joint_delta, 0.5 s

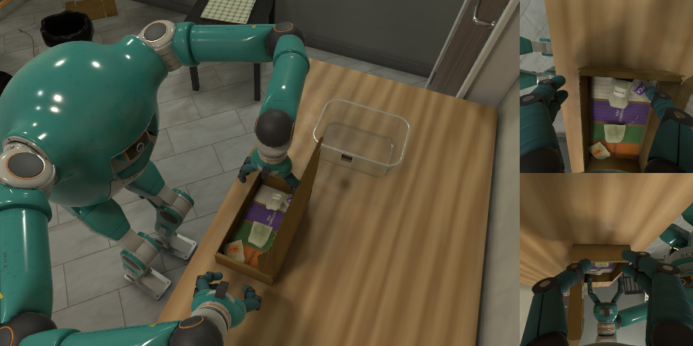R joints 96 70 -40 79 -59 97 25, 552 -201 76, -18 60 -78, -97 -24 3, 43, tips 0 -31 145, 12 29 147, -12 30 146. L joints 126 48 -73 93 -77 102 79, 499 64 44, -7 11 -99, 99 8 -6, 115, tips 0 67 145, 12 -65 147, -12 -65 147. Torso joints 336. Base. Camera 717 -402 818, -27 51 -82, 88 47 1

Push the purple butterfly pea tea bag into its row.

R459481489554477437516501t500499500i500500500m500500500 L487495490505484489503499t500499500i500500500m500501500 B500500500
